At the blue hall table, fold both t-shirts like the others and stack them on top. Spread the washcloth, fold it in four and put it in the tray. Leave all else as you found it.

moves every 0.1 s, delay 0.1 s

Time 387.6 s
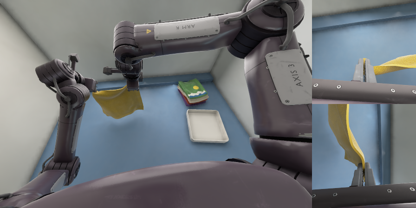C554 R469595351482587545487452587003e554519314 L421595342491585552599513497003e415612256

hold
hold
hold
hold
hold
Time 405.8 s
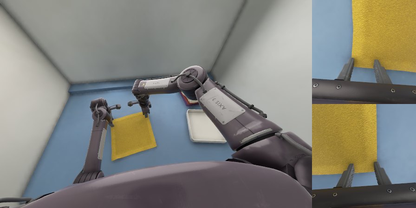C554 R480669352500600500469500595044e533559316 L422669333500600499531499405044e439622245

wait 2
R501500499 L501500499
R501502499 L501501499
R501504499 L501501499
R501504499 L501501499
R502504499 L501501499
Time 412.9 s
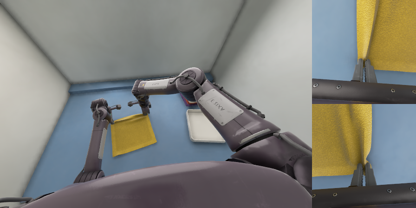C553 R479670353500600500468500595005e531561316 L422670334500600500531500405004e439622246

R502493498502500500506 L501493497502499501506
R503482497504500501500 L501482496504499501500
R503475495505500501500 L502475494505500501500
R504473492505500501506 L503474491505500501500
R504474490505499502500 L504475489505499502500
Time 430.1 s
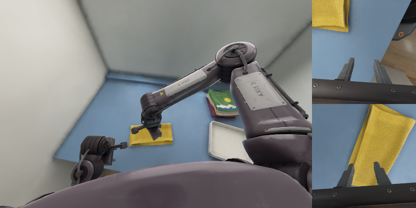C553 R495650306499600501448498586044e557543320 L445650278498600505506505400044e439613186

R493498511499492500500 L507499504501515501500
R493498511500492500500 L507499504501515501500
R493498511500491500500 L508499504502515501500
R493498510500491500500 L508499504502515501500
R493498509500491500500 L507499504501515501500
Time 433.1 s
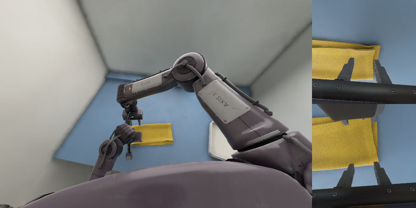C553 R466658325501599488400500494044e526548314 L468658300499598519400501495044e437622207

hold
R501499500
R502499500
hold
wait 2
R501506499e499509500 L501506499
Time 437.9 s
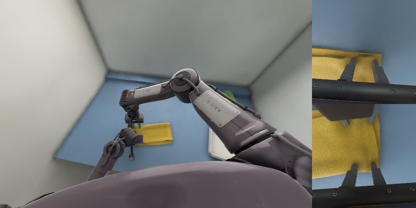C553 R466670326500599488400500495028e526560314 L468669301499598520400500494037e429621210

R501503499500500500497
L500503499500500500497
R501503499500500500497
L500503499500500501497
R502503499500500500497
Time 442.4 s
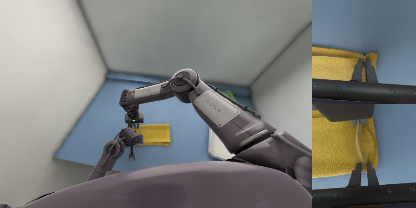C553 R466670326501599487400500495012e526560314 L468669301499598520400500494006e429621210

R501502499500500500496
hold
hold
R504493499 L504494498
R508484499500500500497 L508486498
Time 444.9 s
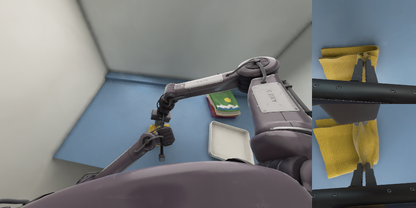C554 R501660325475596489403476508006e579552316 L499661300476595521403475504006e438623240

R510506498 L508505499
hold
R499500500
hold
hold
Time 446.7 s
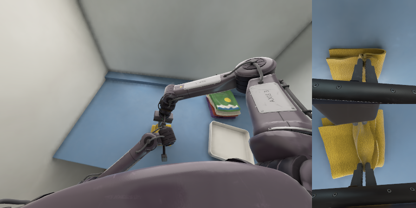C554 R506663325486598489401487508006e575552317 L504663300488597520401487506006e439624237

hold
hold
R500500499
R499500499500500499531 L499499499500500499530
hold
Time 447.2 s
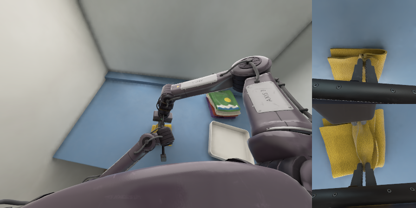C554 R506663325489599489401490508006e574552318 L505663300491597520401489506006e439624236

hold
hold
hold
L500500499
hold
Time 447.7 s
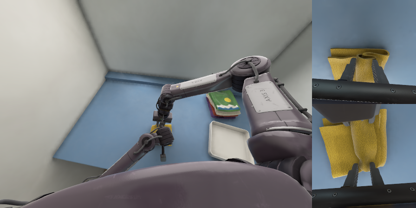C554 R506663325490599489401490508032e573552318 L505663300492598520401490506036e439624236

hold
hold
hold
R503501499500500498500 L503501499500500498500
R510504498500500495500 L510504499499501494500
R514505498499500494500 L515505498499501493500
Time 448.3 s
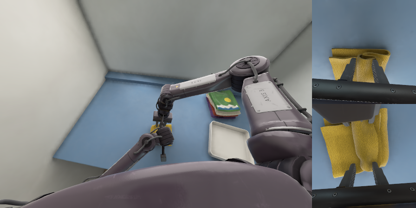C554 R507663325492599489401493508037e573552318 L506663300494598520400493506036e439624236

R516503498499499495500 L516502498500501496500
R516502499500499497500 L516501499500501498500
R516501499500500498500 L516501499500500498500
R516500498 L517500499500500498500
R516500498500500499500 L516500499
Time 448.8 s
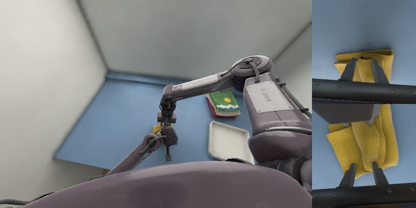C554 R516665324498599488400499507037e574551318 L515665300501598519400499507036e443624236

R517500499e508494499 L517500499500500499500
R518499499500500499500e509493498 L518499498
R515498499e511498498 L516498498
R511498499e509500498 L512498499
R506497499 L506497499
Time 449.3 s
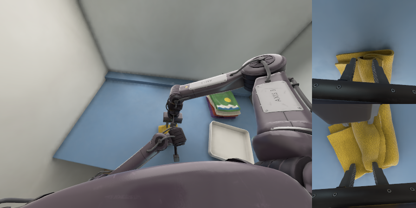C554 R525665324499599488400500507037e580549316 L524664300501598519400500507036e448623241

R502494499 L501494499
R499491499 L499491499
R498487499 L500487499
R499484499 L500484499
R500482499 L499482499
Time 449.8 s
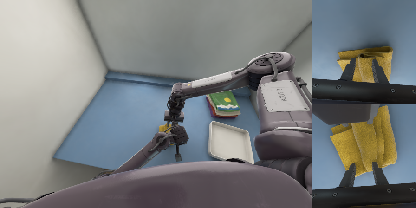C554 R526660324499599488400500507037e583547315 L525660300502598519400500507036e450623241

R500479499 L499479499
R499477499 L499478499
R499481499 L499482499
L499491499
R499498499
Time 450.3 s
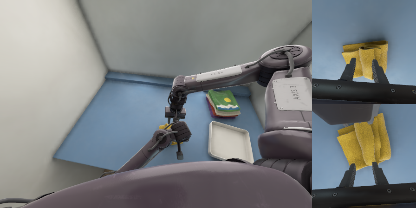C554 R526650324499599488400500507037e586542313 L525650300502598519400501507036e454623240

hold
hold
hold
hold
R498499498
hold
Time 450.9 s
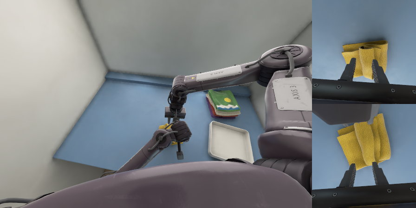C554 R526650324499599488400500507037e586542313 L525650300502598519400500507036e454623240

hold
hold
R492499499501498498500 L484498495500499499500
R484499499502496496500 L469496492499497499500
R480499499502496496500 L462496492498497499500
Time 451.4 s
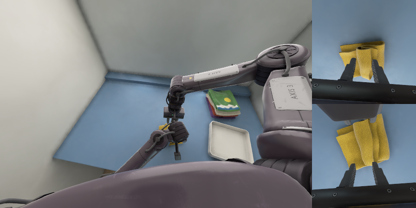C554 R523650324501599488400502505037e583542314 L520650299502598519400501506036e451623238

R481499499502496496500e473497508 L462496493498497499500e489503476
R485499499501496496500 L463497493499497500500e490502476
R487499500501496496500 L464497494499496500500
R487499500502496496500 L464497496498496500500
R487499499502496496500 L464496497498495500500
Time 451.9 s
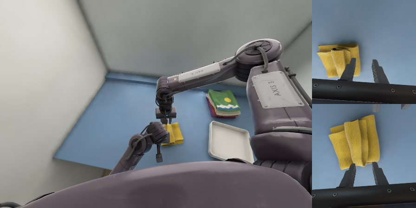C554 R515650325510599492400510498037e570541318 L501648296503599516400503500036e445625224

R488500497502497496500 L463496498499494500500
R489502495502497496500 L463497499499492500500
R490503492503497496500 L463497499499491500500
R491504490503497497500 L464496499499491499500
R491504488502497497500 L464496500499491499500
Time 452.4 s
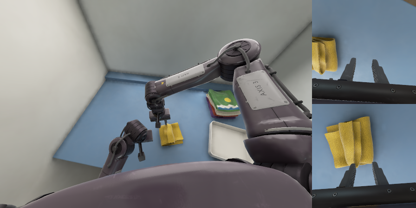C554 R509651322518598497402517492037e559541320 L481646295502599513401504486036e443623213

R492505487502497496500 L464497501498492500500
R492507485503497496500 L464497502498492500500
R493508483503497497500 L464496503499491500500
R495508482502497497500 L464496503499491500500e514499500
R496507482502497497500 L467496503499492499500e515500504
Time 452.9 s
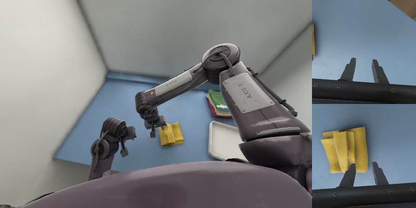C553 R505655315524597503404524488037e548544320 L460644296502599511405505470036e447622207

R498505489501498498500 L480498502e508501505
R499501496 L493499501500498501500e501501504
Le498500503
hold
R501500499
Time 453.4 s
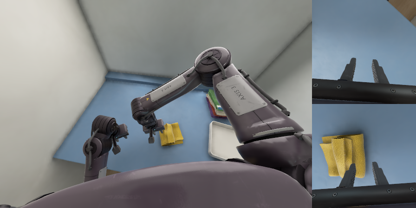C553 R504657311526596504405527486037e543546319 L453644297501599510407505464036e452622208

hold
R501500499 L501499499
R502500499 L502499499
hold
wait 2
R502505500
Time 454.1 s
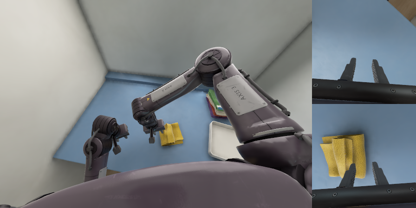C553 R504657311526596504405527486037e544547320 L453644297501599510407505464036e451622208

R503511500
R504514500
R505513500
R505513500
R504513499
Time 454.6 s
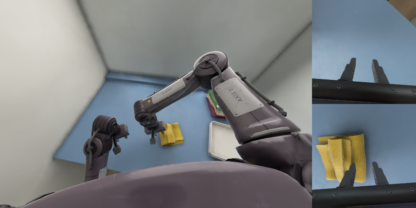C553 R506663311526596504405527486037e544550320 L453644297501599510407505464036e451622208

R505512500
R505511500
R503507500
hold
R501500499
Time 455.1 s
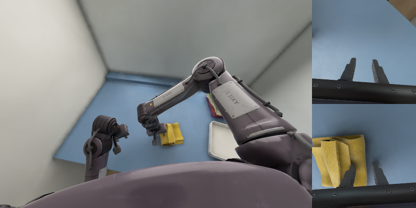C553 R508669312526596504405527486037e544554320 L453644297501599510407505464036e451622208

hold
R501500499500500500495
hold
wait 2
R500500499500500500495
hold
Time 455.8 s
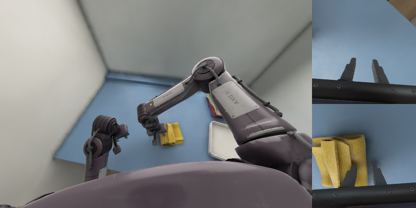C553 R508669312527596504405527486032e544554320 L453644297501599510407505464036e451622208

R500500499501500500495
hold
R500500499500500501495
hold
R500501500500500500495
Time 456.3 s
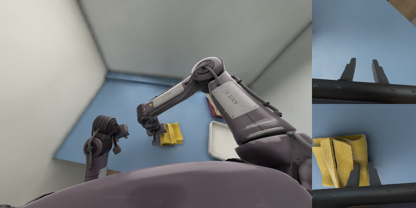C553 R508669312527596505405527486018e544554320 L453644297501599510407505464036e451622208

hold
R500500499500500500496
hold
R501500499500500501497
hold
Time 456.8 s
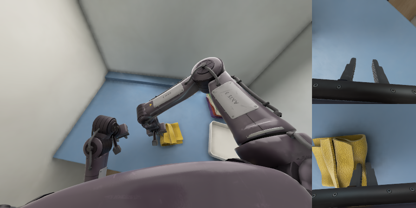C553 R508669312527596504405527486009e543554320 L453644297501599510407505464036e451622208

hold
hold
R500500500500500500497
hold
R501500499
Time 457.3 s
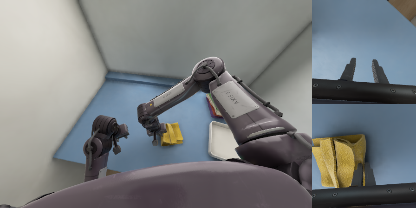C553 R508669312526596504405527486004e544554320 L453644297501599510407505464036e451622208

R501500499500500500505
hold
hold
hold
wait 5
R503490499500501501500
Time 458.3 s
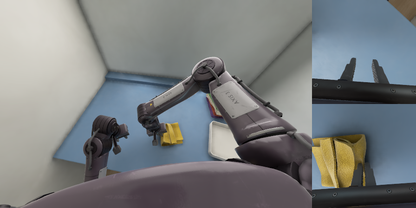C553 R508669312526596504405527486005e544554320 L453644297501599510407505464036e451622208

R506480499500501502500e513483503
R508476499500501503500
R509476499499501503500
R509477499499501503500
R509478499500501503500
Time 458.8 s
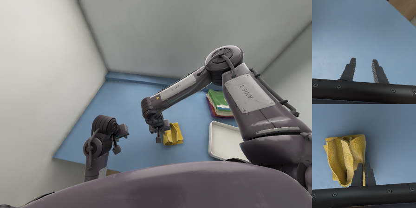C553 R511658312522597503403522487005e552546320 L453643297501599510407505464036e451622208

R510478499500501503500
R511479499499501504500
R512480500499502505500
R513480500499502505500
R514480499499502505500
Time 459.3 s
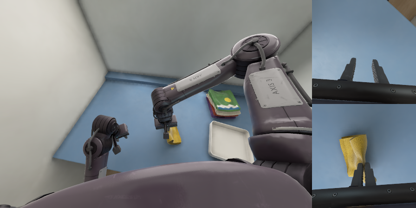C553 R517646312514599502402515489005e566538319 L453643297501599510407505464036e451622208

R515480500500502505500
R515481501500501505500e533487487
R516482500500501505500e532489485
R516483499499502505500e534492483
R517484499499502505500
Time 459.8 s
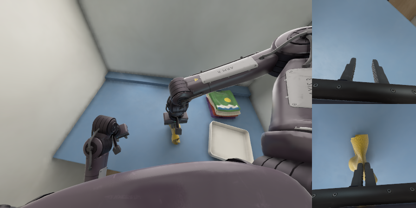C553 R526637312505600501400505492004e584532312 L453644297501599510407505464036e451622208

R517485500500502506500
R517486500500503506500
R518487500500504506500
R518487499500504507500
R519488499500504507500
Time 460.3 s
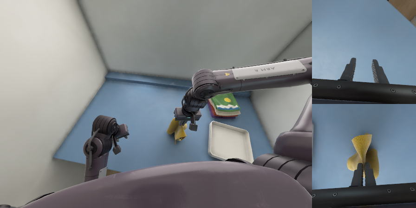C553 R535629313493600500400493497004e604531299 L453644297501599510407505464036e451622208

R520489500500504506500
R520489500500504506500
R520489500500505507500
R521491499500505507500
R520492499500504506500
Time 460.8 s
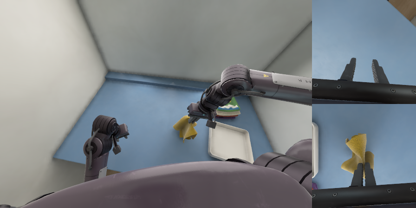C553 R546623314480598501402480506004e621539279 L453644297501599510407505464036e451622208

R512495499
R503498499500500501500
L498500500
hold
hold
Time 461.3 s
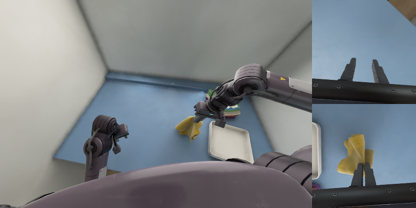C553 R551622314476597502403476508004e626545269 L453644298501599510407505464036e451622208

hold
hold
hold
hold
hold
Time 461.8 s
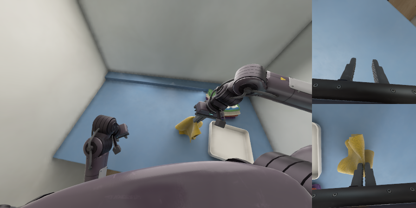C553 R551622314476597502403476508004e626546269 L453644298501599510407505464036e451622208

hold
R498498499
hold
hold
hold
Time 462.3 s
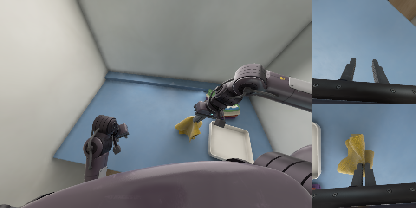C553 R551621314476597502403476508004e626545270 L453644298501599510407505464036e451622208

hold
hold
hold
hold
hold
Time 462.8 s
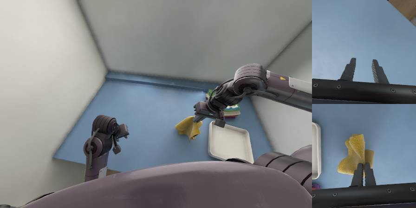C553 R551621314476597502403476508004e626545270 L453644298501599510407505464036e451622208

hold
R498498500
R493491505
R488484511500501499500
R485481514
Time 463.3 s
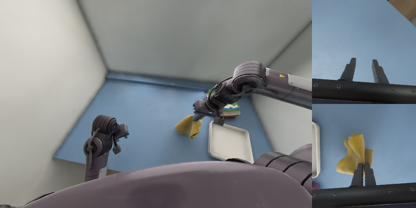C553 R549619316476597502403476508004e625544271 L453644298501599510407505464036e451622208

R485482515500500499500
R485483515e485478520
R485483514500500499500e485479519
R485484514e483483519
R483487514500500499500
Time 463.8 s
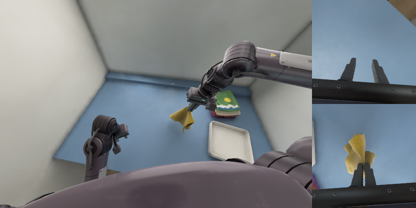C553 R541609324478598502403478508004e618533282 L453643298501599510407505464036e451622208

R483488515501501499500
R483490514
R483491515501500499500
R482491515502500499500
R481492515502500500500
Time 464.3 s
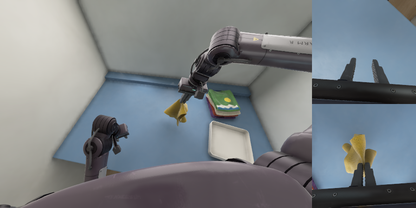C553 R532604333480598503402480508004e609526292 L453643298501599510407505464036e451622208

R481492516503500500500
R481493516503501500500
R480493515502501500500
R480494515502500500500
R480494516503500500500e478491512
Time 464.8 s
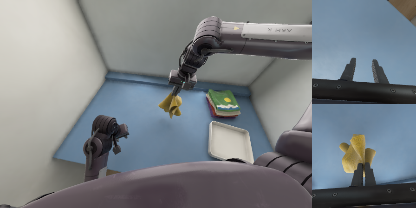C553 R521601342480598507402480508004e599522299 L453643297501599510407505464036e451622208

R479495516503500500500
R479496516503501500500
R478497516503501500500
R479497515
R487498509
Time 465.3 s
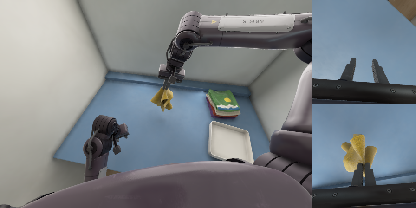C553 R510599351481598511402480508004e588518305 L453644297501599510407505464036e451622208

R496499502501500500500
hold
hold
hold
hold
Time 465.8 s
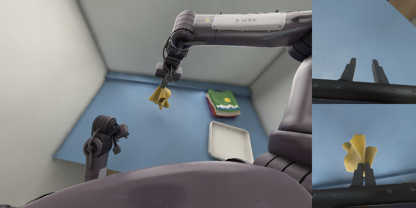C553 R508599353481597512402480508004e584518307 L453644297501599510407505464036e451622208

hold
R500499499
R501499499
hold
hold
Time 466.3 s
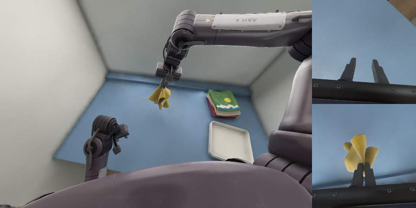C554 R508599353481597512402480508004e585518307 L453644297501599510407505464036e451622208

hold
hold
L500499502501501500500
L501497508504502501500
L504493516508503501500e487503507
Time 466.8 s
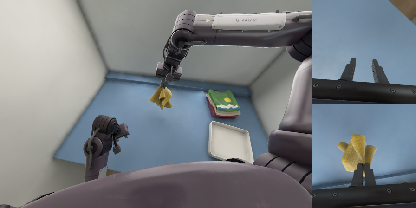C553 R508599353481597512402480508004e585518307 L453643298501599511406505465036e451622208

L506489523513505502500e480503509
L509486530516507503500e476503511
L513482535519509503500e471502514
L517479537522511502500e466500516
L522476536524513502500e461498517
